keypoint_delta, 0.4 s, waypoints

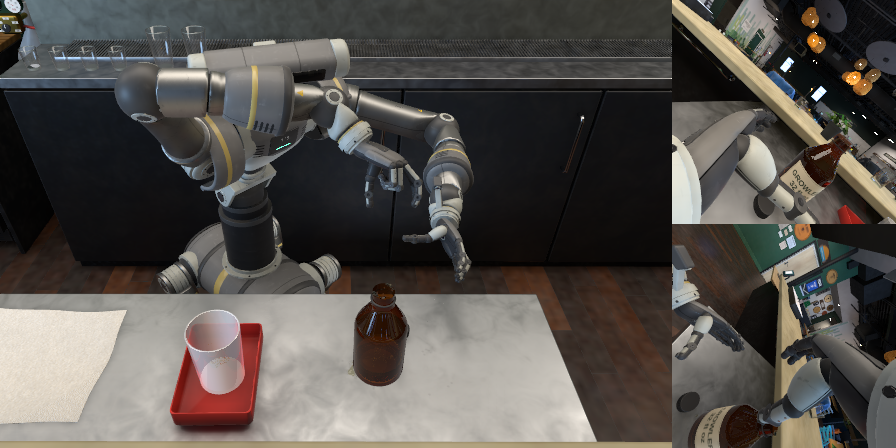R 101 542 752, 11 89 -45, 93 -24 -26, 70, tips 13 -2 104, 20 81 105, 5 80 106, -8 34 56, -18 33 50. L 183 684 761, -74 9 -67, -67 1 74, 81, tips 13 28 92, 18 -106 93, 3 -107 94, -11 -107 91, -25 -102 73. Camera 838, 0 62 78, 100 0 0

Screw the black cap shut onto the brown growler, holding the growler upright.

R535551470462503564464534529t500500501i500500500m500500500r500500500l500500500 L538518508506499487513500494t500500500i500499500m500501501r500500500l500500500
